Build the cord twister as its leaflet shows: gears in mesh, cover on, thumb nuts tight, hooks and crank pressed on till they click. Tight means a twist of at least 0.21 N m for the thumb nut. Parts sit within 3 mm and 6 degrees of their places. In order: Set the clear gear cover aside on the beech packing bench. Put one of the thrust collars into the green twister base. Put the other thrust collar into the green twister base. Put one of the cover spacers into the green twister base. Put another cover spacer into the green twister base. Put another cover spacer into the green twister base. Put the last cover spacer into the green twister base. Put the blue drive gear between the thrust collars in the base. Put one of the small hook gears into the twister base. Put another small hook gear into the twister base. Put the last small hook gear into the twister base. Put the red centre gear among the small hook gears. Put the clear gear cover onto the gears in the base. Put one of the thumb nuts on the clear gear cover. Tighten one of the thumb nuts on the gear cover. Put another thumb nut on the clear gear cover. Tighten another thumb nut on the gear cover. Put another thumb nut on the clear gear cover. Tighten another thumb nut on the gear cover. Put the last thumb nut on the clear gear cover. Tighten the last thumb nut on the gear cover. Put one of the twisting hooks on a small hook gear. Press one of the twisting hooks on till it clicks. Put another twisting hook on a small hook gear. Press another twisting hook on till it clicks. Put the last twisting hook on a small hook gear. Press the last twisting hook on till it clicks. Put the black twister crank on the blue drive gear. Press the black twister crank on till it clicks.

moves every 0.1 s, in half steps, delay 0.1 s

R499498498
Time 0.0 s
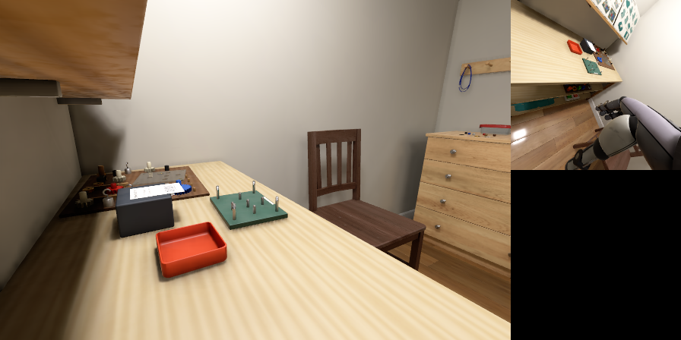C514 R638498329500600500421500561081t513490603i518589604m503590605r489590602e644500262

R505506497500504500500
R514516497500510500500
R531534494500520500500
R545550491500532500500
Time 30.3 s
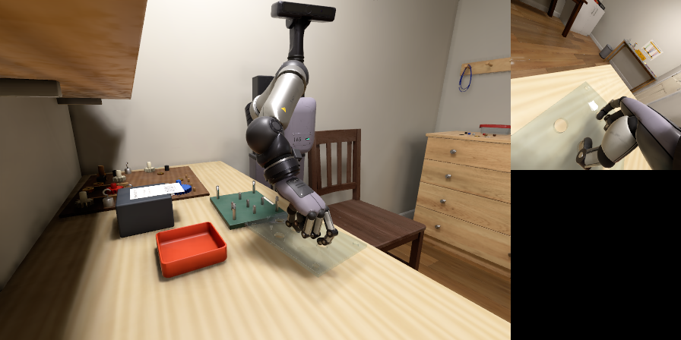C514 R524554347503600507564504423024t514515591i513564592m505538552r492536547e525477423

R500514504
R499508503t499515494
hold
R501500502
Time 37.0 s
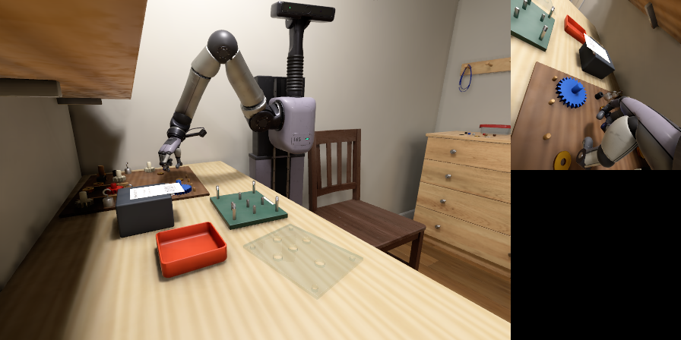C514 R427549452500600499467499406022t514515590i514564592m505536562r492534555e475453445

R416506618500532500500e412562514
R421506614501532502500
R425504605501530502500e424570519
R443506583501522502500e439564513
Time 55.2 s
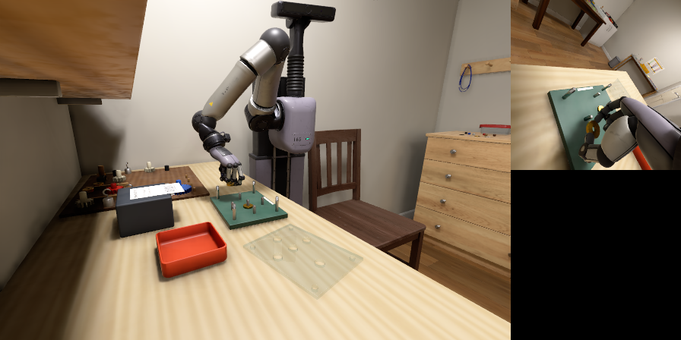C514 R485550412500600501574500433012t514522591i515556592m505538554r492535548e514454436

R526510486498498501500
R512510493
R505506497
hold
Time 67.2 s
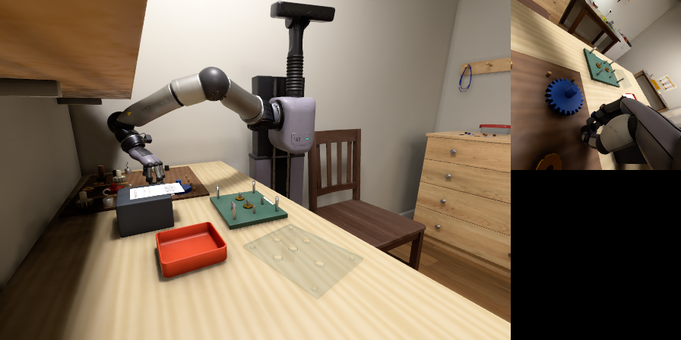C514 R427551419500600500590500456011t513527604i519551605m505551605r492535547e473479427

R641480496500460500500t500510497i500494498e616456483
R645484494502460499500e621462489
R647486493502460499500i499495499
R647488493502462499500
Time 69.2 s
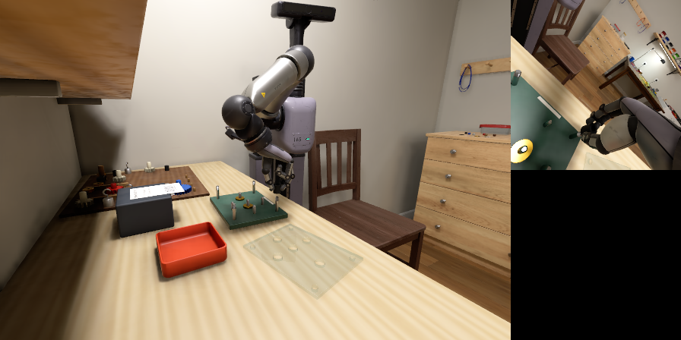C514 R513543390500600501594500535011t512527604i520550605m505551605r492536546e530466432

hold
hold
hold
R501502502
R498506501498500501500
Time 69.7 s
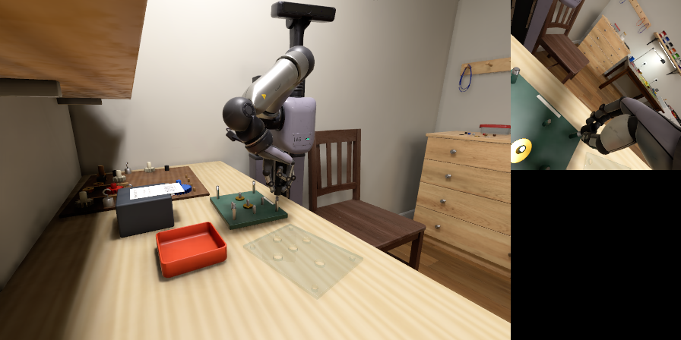C514 R514543389500600500594500534011t512527604i520550605m505551605r492536546e530466431

R500510500
R501510497
R499508498
R496504502
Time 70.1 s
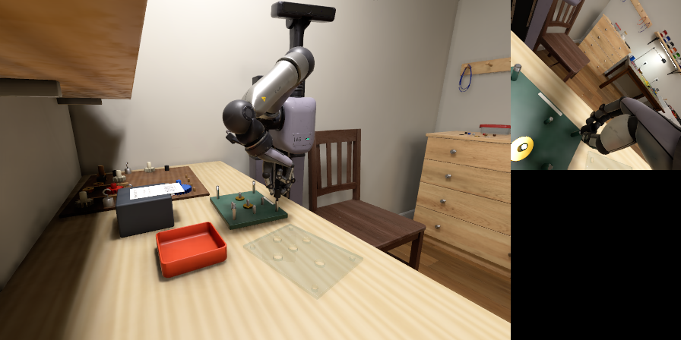C514 R514545389500600500594500535011t512527604i520550605m505551605r492536546e530467431

R497502506
R500500509t502510498i499494498m500494498
R506500506
R508502502
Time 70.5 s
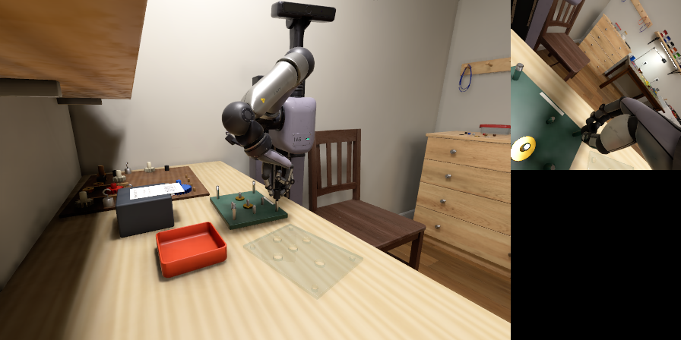C514 R513546389500600500594500534011t513527604i520550605m505551605r492536546e530467431

R505512502
R503524501
R501536502
R498540501t501511496m500496498
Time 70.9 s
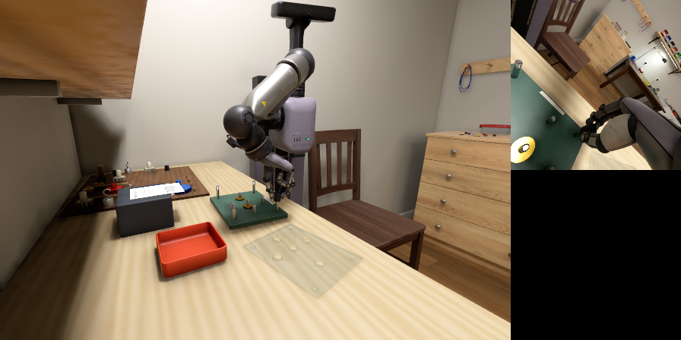C514 R514548389500600500594500534011t513526605i520549605m505550605r492536546e530468430

R498538501
R498530501
R499520503
hold
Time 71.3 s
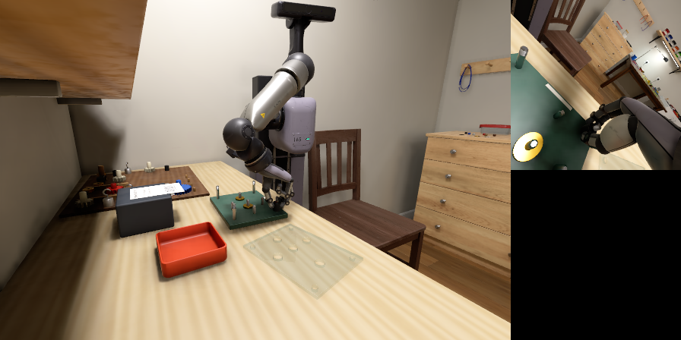C514 R513554389500600500594500534011t513527604i520550605m505550605r492536546e530471428

hold
R501502502
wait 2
R501500502t500505499i499498499m500498499
R501498502t500501500i500499500m500499500
Rt500499500i500501500m500501500
R501492502t500497500i500503500m500503500
R499476503t500496500i500504500m500504500
R499452503t500495500i500507500m500506500r500499502
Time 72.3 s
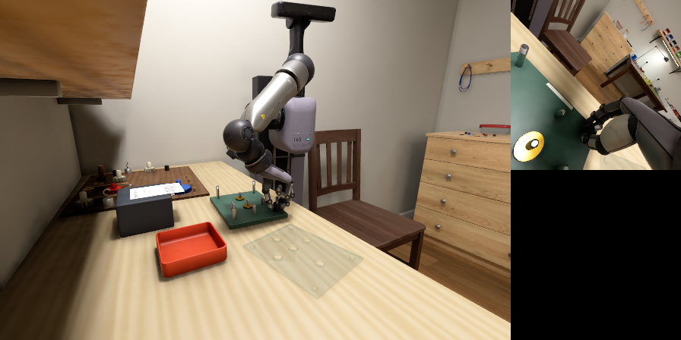C514 R513555389500600500594500534014t513524604i520551605m505552605r492536546e530472428

R499420503t500497500r500499504
R497394506500504500500t500498500i500504500m500504500r500499504e495444537
R482396521500514500500t500498500i500504500m500504500r500499505e491436541
R466416539500524500500t500498500r500499504
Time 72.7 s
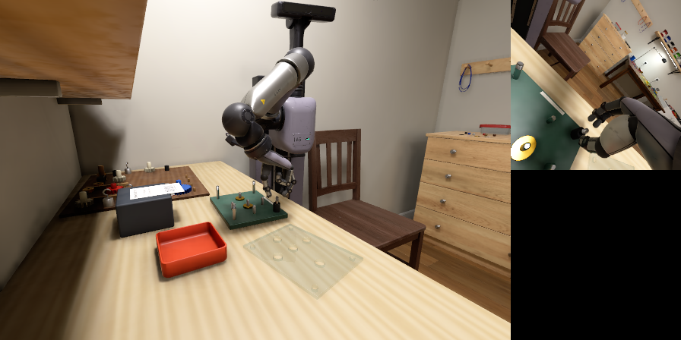C514 R513544389500600500594501534025t513520604i520558605m505558605r492535550e530466431

R450452555500536500500r500499504
R440480562500544500500
R434496568500548500500t500499500
R431504570500550500500
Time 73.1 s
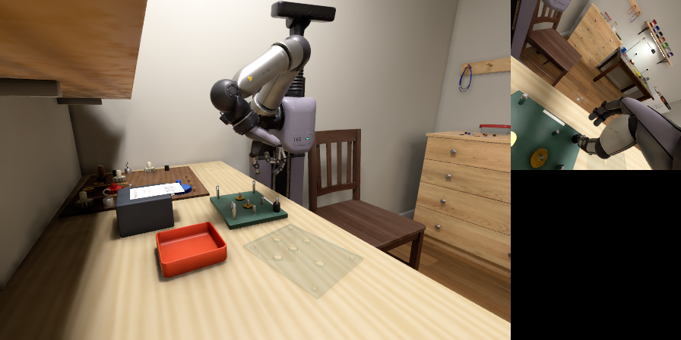C514 R506534397500600499599500517029t513519604i520561605m505561605r492534555e528457438

R430506572502550499500
R430506572502550499500
R429506570500550500500
R428506569501550502500
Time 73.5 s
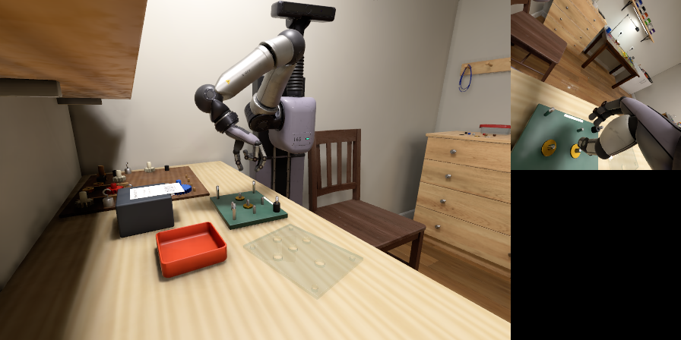C514 R494535408500600500599500489030t513518604i520561605m505561605r492534555e524453440

R426508570501550502500
R424506569501550502500
R421506568500550500500
R420506566500550500500
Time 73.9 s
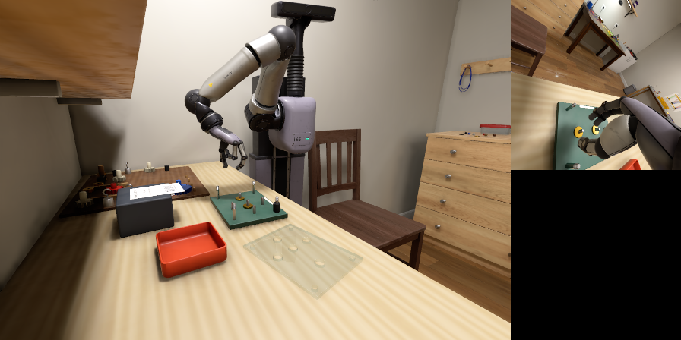C514 R482536419500600499592500461030t513518604i520561605m505561605r492534555e518451440

R420508566500550500500
R420508566501550502500
R421508568503550501500
R421506568503550501500
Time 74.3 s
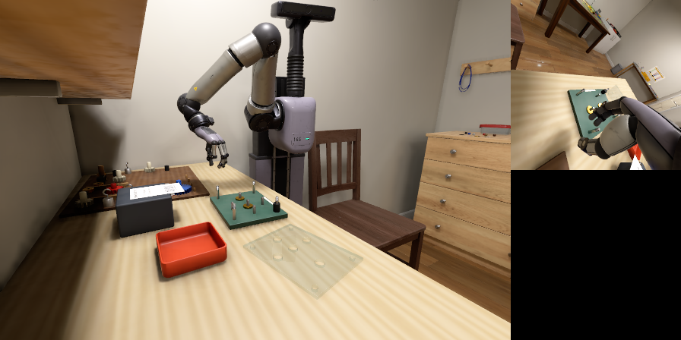C514 R468537430500600499577499436030t513518604i520561605m505561605r492534555e507449440

R425506568500552500500
R428506569500552500500
R432506571501550502500
R435508574501550502500
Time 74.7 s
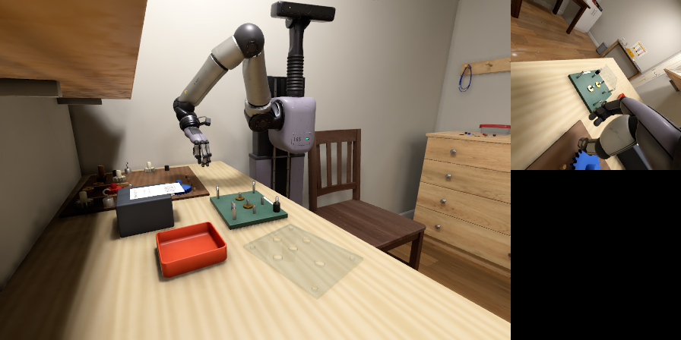C514 R456539441500600499556499417030t513518604i520561605m505561605r492534555e494450440

R440508574501550502500
R443508574500550500500
R445506575500550500500e435510524
R444506576502550499500e436510525
